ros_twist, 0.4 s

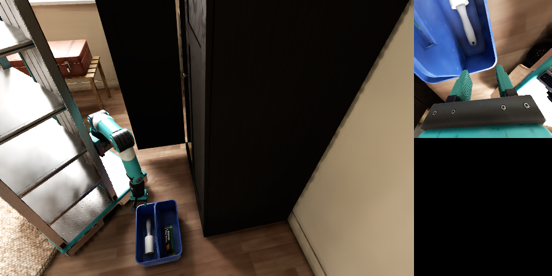R 103 -460 213, -9 2 -100, -64 77 7, 48. Camera -285 -1171 1452, 61 38 -69, 54 -84 2

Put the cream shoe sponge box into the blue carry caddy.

twist: {linear: {x: 0.100, y: 0.031, z: 0.208}, angular: {x: 0.07, y: 0.02, z: -0.23}}
gripper: {position: 0.051}
